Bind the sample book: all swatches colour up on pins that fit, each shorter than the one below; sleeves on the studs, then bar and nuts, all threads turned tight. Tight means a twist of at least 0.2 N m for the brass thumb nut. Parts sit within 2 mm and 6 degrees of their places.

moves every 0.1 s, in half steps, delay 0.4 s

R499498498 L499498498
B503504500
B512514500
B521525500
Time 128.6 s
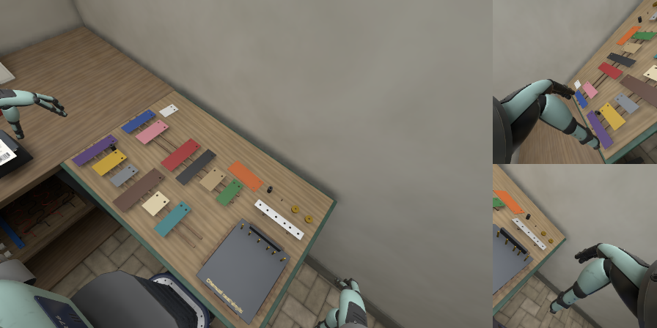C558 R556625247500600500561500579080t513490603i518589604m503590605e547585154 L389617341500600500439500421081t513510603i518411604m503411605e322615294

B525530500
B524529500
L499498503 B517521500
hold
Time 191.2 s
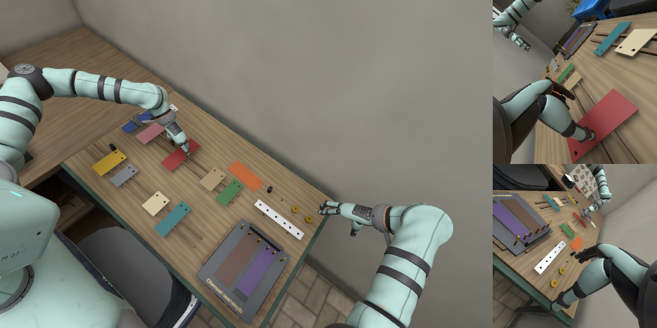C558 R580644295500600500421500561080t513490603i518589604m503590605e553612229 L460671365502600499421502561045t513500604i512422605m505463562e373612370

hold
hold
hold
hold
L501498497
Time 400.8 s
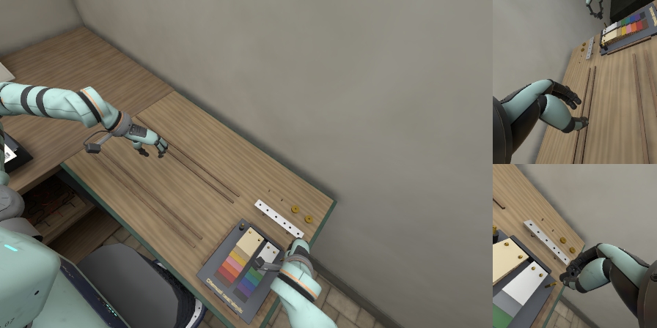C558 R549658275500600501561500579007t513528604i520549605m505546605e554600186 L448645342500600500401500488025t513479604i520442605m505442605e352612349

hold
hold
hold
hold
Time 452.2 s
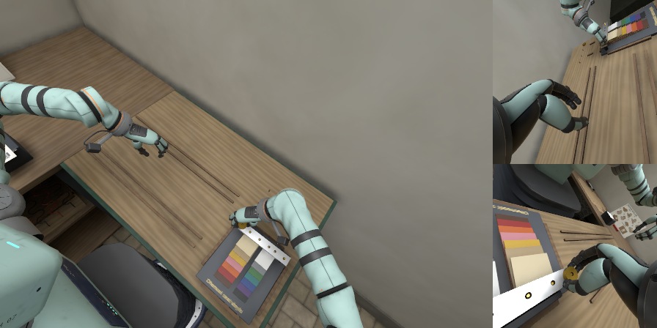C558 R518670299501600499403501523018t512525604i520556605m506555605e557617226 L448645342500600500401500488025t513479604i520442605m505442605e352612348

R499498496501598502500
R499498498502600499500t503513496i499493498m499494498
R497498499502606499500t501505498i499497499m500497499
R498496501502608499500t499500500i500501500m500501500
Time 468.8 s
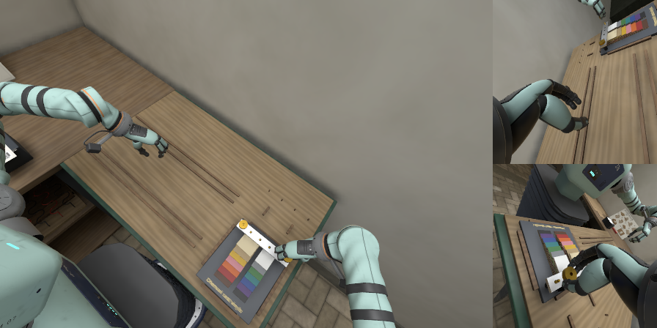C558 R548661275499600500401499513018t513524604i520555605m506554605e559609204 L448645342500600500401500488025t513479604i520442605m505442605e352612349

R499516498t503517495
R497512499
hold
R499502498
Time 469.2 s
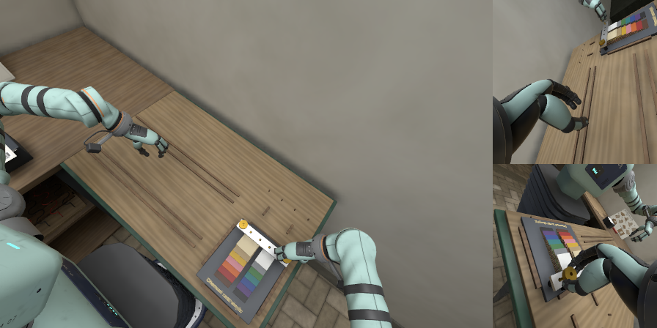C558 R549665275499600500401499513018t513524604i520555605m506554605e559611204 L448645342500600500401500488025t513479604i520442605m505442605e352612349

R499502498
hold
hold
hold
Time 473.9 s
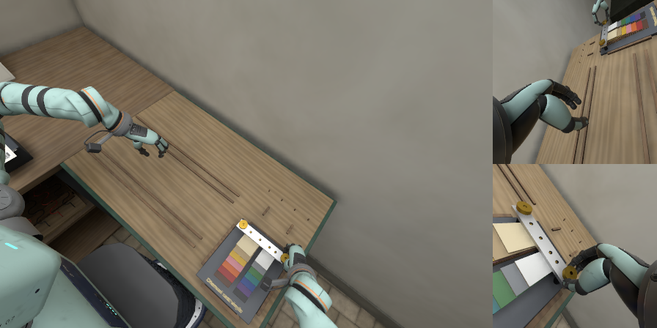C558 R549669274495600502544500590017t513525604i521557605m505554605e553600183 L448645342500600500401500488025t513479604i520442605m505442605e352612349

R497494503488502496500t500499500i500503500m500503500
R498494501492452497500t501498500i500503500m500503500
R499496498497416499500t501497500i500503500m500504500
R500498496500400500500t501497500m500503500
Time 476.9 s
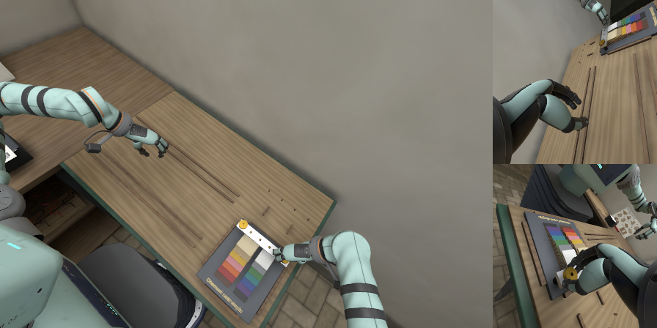C558 R549669275500600500401500513019t513525604i520557605m505556605e559612205 L448645342500600500401500488025t513479604i520442605m505442605e352612349

R499496496502600499500t502514496i499494499m500494498
R499498498502602499500t503516495i499493498m500492497
R499498496500600500500t503516495i498492498
R497498497500594500500
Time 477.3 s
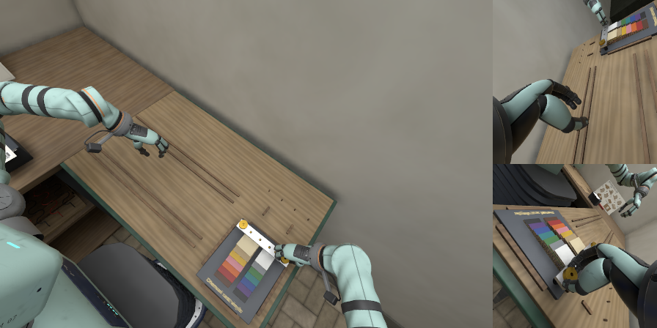C558 R549669275500600499414500552019t512524604i520557605m505556605e558610197 L448645342500600500401500488025t513479604i520442605m505442605e352612349

R497498497502588499500i498491498
R495496498502586499500
R496496500502586499500
R497498499502590499500
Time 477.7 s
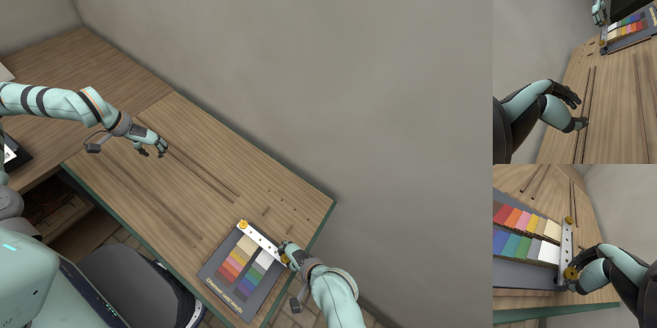C558 R549669274500600498473502596018t512526604i520557605m505556605e554602185 L448645342500600500401500488025t513479604i520442605m505442605e352612349

R498496501502596499500e516522545
R498496501502600499500t502509497i499494498m500495498
R498498501501602497500t500502500i500499500m500499500
R498496501499586498500t500499500i500501500m500501500
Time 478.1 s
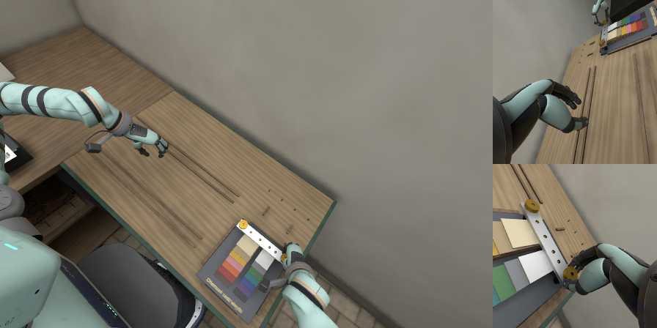C558 R548669274500600499537501593018t512526604i520557605m505556605e553600183 L448645342500600500401500488025t513479604i520442605m505442605e352612349

R498496501499544498500t500499500i500502500m500502500
R500496500499496498500t501499500i500503500m500503500
R499496498499448498500t501499500i500503500m500503500
R499498496500414500500t501498500m500503500
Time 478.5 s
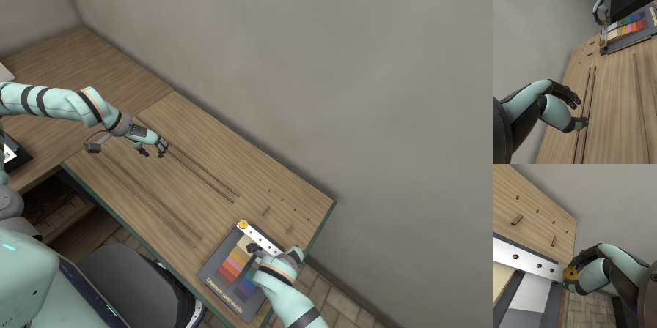C558 R548669275499600500590501544020t511524604i520557605m505556605e557606196 L448645342500600500401500488025t513479604i520442605m505442605e352612349

R500498496500400500500t500498499
R501496497502400499500t500497500
R501496497503406501500t501497500
R501496497501410502500
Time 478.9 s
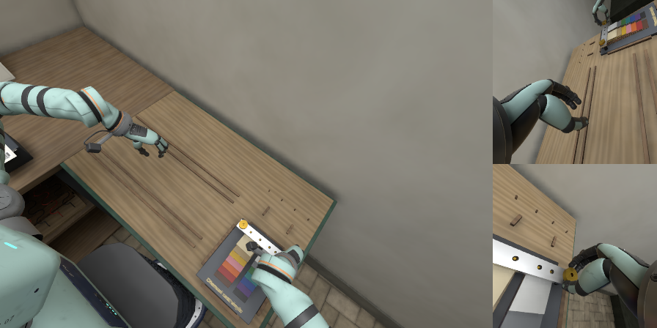C558 R548669275500600499583501557025t512522604i520560605m505559605e558607196 L448645342500600500401500488025t513479604i520442605m505442605e352612349

R502496499501414502500
R501496502503416501500
R501496502503412501500t500499500
R500496500501404502500e518526538 Le503500501
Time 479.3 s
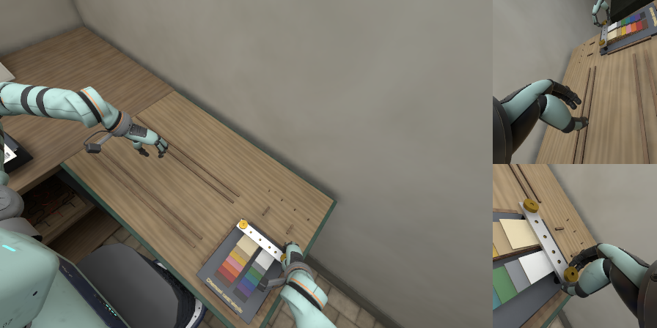C558 R548669274500600498524502597029t512519604i520561605m505561605e553601183 L448645342500600500401500488025t513479604i520442605m505442605e352612349

R498496501501400502500
R496496501501400502500
R498496501501398502500t500504500i500495500m500495500
R498496501498398501500
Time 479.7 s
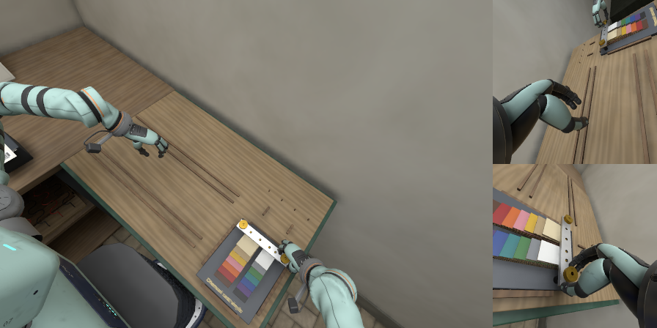C558 R549669274501600499459501591030t513518604i520561605m505561605e554602185 L448645342500600500401500488025t513479604i520442605m505442605e352612349

R498496501498426501500t500504500e509516565
R497496499500466500500t500504500m500499500
Rt500499500i500499500
Rt500504499i500496499m500497499
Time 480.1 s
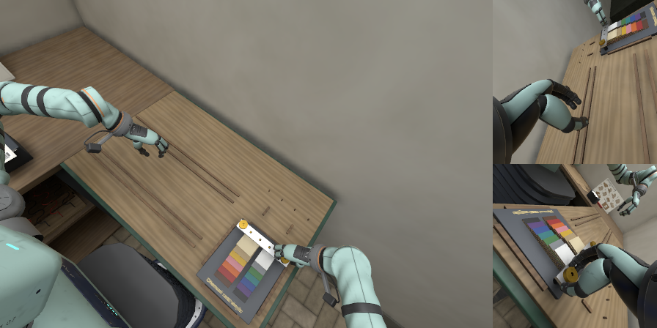C558 R549669275500600501407500537027t513519604i520559605m505559605e558609197 L448645342500600500401500488025t513479604i520442605m505442605e352612349

Rt501511497i499494498m500494498
Rt501515496i499492498m500492497
R499498498500510500500t502515496i499492498
R499498498500548500500t502515496i499491498m500491497
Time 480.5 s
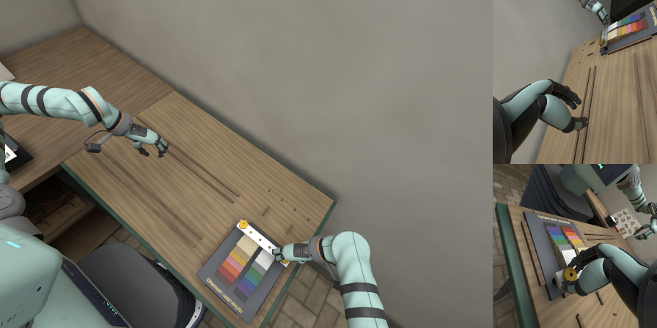C558 R549669275500600501401500513023t513521604i520557606m505557605e559611205 L448645342500600500401500488025t513479604i520442605m505442605e352612349

R499498498499584498500
R500496496500598500500t502516495
R500498496500600500500i498491497
R500498496500600500500
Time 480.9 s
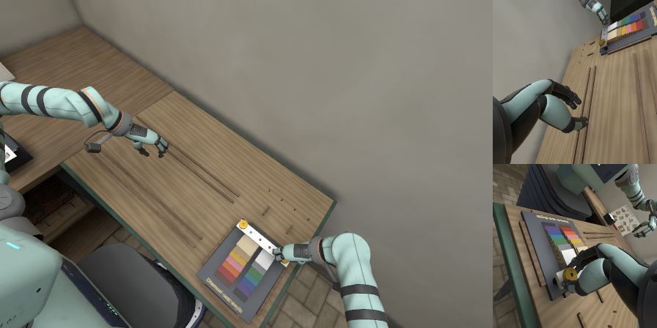C558 R549669275500600500402500521019t513524604i520556605m505555605e559611204 L448645342500600500401500488025t513479604i520442605m505442605e352612349

R500498496502600499500i498490497
R500498496502594499500
R498498494503586501500
R496498495501584502500
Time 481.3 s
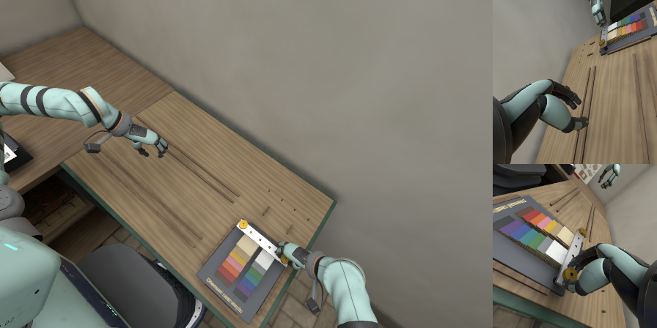C558 R549669275501600499441501581018t512524604i520556605m505555605e556606190 L448645342500600500401500488025t513479604i520442605m505442605e352612349

R497498497500586500500
R497498497501592497500e513514527
R497498497501598497500
R497498499501600497500t502508498i499494499m500495498
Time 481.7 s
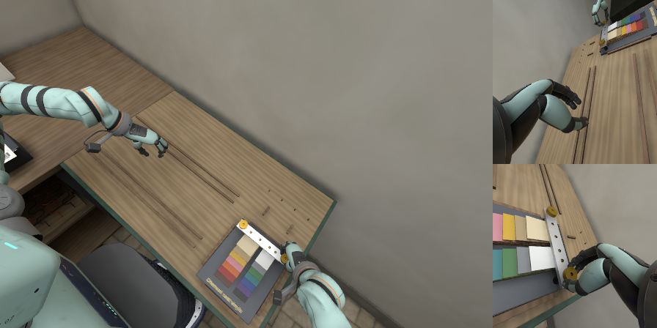C558 R549669274500600499507501600018t512525604i520556605m505555605e553599183 L448645342500600500401500488025t513479604i520442605m505442605e352612349

R497498499501600497500t500501500i500499500m500499500
R497496499501582497500t500499500i500501500m500501500e518516581
R498496501499540498500t500498500i500502500m500502500
R498496501497492499500t500498500i500502500m500503500
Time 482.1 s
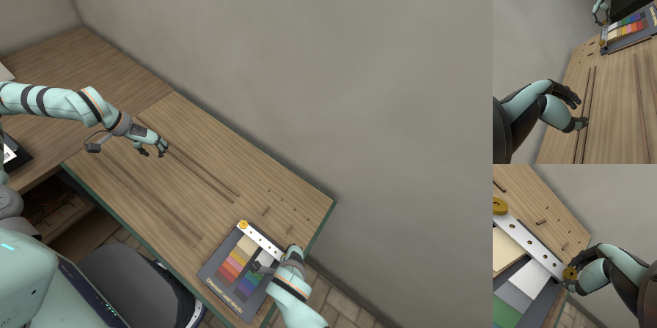C558 R549669274499600500570501571018t512525604i521556605m505555605e555602188 L448645342500600500401500488025t513479604i520442605m505442605e352612348

R499496498500442500500t501498500i500503500m500503500
R499498496500412500500t501497500m500503500
R499498496500400500500
R501498497500400500500m500502500
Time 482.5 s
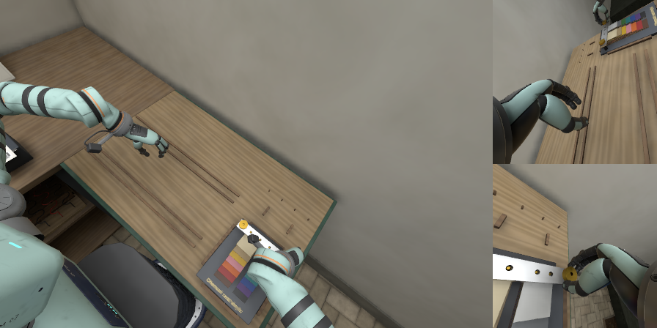C558 R548669275500600500594500535022t511522604i521558605m505557605e558606201 L448645342500600500401500488025t513479604i520442605m505442605e353612349

R501496497501406502500m500501500
R500496500503412501500t500499500
R500496500503414501500i499500500
R502496499503416501500t500499501
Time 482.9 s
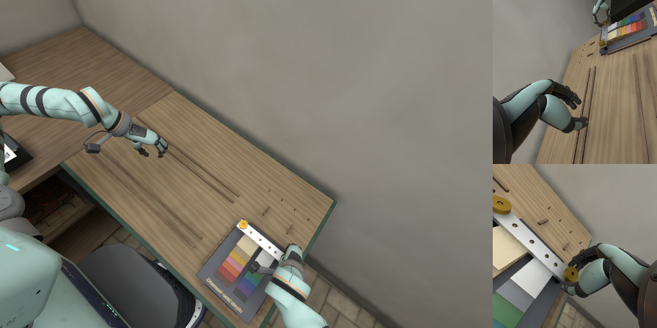C558 R548670274500600498554501584028t512520604i521561605m505560605e555602188 L448645342500600500401500488025t513479604i520442605m505442605e352612349

R502496499501412502500
R500496500501404502500
R499496503501398504500t501499500
R496496501501398502500t501502500i500498500m500499500e522538565
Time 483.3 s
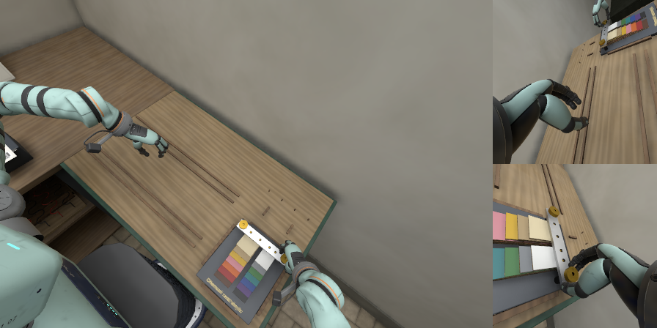C558 R549670274501600499490501599029t512519604i520561605m505561605e553599183 L448645342500600500401500488025t513479604i520442605m505442605e352612349

R496496501501400502500t501506500i500495500m500495500
R498496501498400501500t500506500i500495500
R498498501500428500500t500505500i500495500m500495500
R497498499500470500500t500502499i500498499m500499499
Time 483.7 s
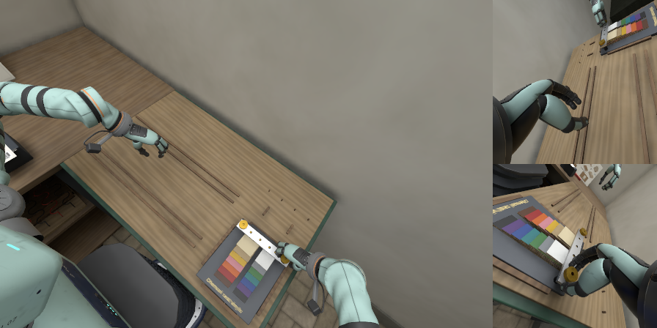C558 R549669274500600500426500567030t512518605i520561605m505561605e556605190 L448645342500600500401500488025t513479604i520442605m505442605e352612349

Rt500509497i499495498m500497498
R499496496t501516494i499492497m500494497
Rt501517495
Rt501512497i500494499m500495499
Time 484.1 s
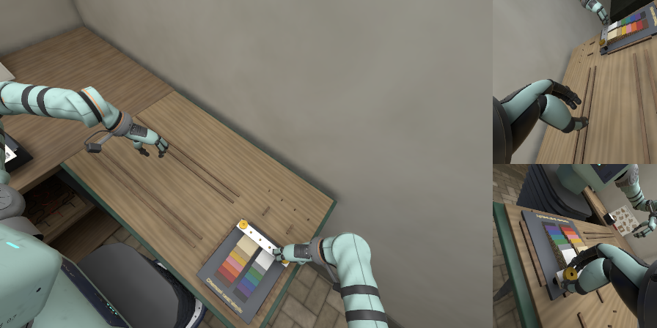C558 R549669275499600501401499514022t513522605i520557606m505557605e559611204 L448645342500600500401500488025t513479604i520442605m505442605e352612349

Ri499494499
hold
hold
R497496497499542498500e496486469
R497496497499584498500
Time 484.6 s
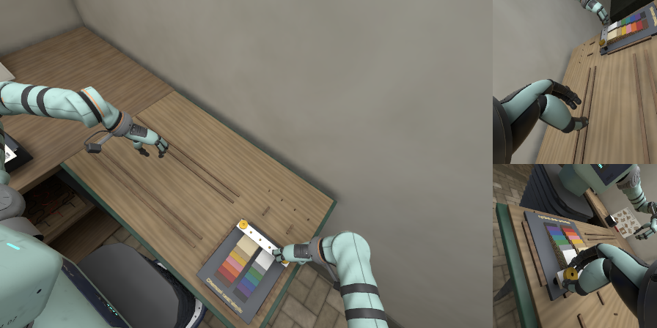C558 R549669275500600500401499513019t513524604i520556605m505557605e559611204 L448645342500600500401500488025t513479604i520442605m505442605e352612349

R497496497500600500500t502513496m500495498
R497496497501602502500t503515496i499493498m500494498
R497496499502602499500t504517495i499492498m500493497
R499496498502600499500t504518494m500492497
R497496497502594499500t504517494i498491497
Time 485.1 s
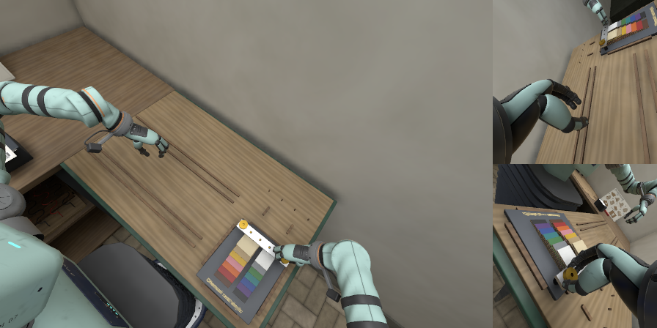C558 R549669275501600500410501543020t512524604i520556605m505556605e558609198 L448645342500600500401500488025t513479604i520442605m505442605e352612349

R495496498500586500500
R495498498501584502500
R496496500502586499500
R496496500502590499500e511510528
